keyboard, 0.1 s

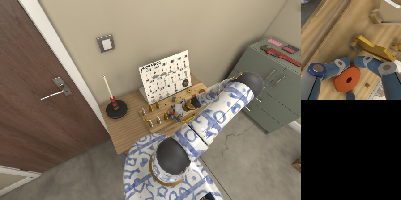R 145 840 473, -52 84 12, -53 -44 72, 52, tips 0 -9 146, 13 7 146, -68 39 147. Base. Head -29 54. Camera 867, 0 81 58, 100 0 0

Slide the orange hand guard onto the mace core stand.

> x1 index -2 -1 0 middle 2 -1 -1
